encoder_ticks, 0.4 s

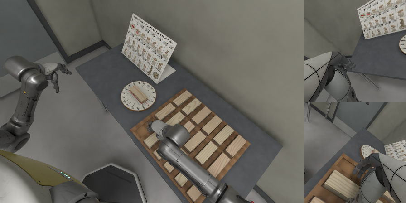R joints 21 63 -62 127 41 -41 7, 438 -198 785, 0 0 -100, 47 88 0, 62, tips 12 12 134, 26 90 135, 7 90 136, -11 44 71. L joints 6 23 -6 140 8 -109 33, 476 336 949, -1 0 -100, -97 -26 1, 104, tips 9 10 133, 25 -112 135, 6 -113 135, -11 -113 131. Torso joints 768. Base. Camera 175 -276 1587, 48 19 -86, 37 -93 1
2282,2760,1346,3491,2512,1587,2130,62,12,12,134,26,90,135,7,90,136,-11,44,71,2115,2309,1981,3642,2134,806,2420,104,9,10,133,25,-112,135,6,-113,135,-11,-113,131,768,0,0,2048

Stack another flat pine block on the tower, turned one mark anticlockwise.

2270,2730,1331,3441,2500,1611,2108,45,13,20,134,26,82,135,7,81,136,-11,44,71,2115,2308,1981,3642,2134,806,2420,104,9,10,133,25,-112,135,6,-113,135,-11,-113,131,768,0,0,2048
